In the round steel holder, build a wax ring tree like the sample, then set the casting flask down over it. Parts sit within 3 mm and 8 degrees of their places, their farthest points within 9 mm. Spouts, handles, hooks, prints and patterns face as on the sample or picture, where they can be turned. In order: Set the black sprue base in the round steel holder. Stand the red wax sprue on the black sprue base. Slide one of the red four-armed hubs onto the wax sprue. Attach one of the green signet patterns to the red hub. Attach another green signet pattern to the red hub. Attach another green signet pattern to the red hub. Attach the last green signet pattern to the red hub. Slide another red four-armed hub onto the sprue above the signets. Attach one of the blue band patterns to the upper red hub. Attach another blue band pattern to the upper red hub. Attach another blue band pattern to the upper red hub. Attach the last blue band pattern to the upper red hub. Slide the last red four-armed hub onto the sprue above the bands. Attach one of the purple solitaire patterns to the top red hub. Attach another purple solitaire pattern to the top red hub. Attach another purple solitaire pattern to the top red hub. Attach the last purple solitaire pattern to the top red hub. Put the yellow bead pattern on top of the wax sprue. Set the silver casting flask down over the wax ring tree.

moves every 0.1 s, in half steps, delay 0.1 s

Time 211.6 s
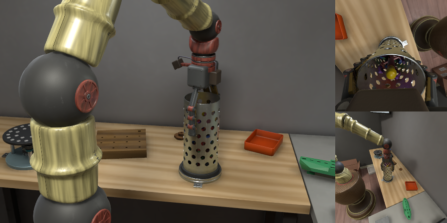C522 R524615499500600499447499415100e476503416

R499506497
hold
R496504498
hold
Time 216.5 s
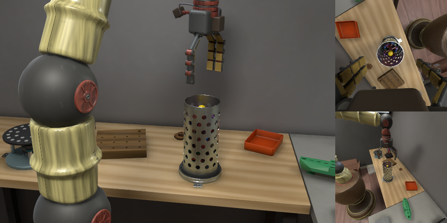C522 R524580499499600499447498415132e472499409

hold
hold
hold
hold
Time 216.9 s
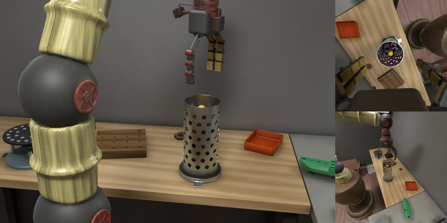C522 R524580499499600499447498415132e472499409

hold
hold
hold
hold
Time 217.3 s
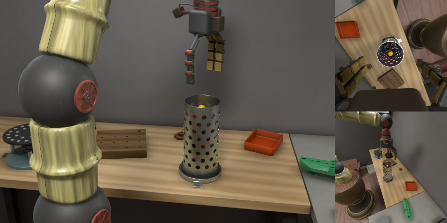C522 R524580499499600499447498415132e472499409

done
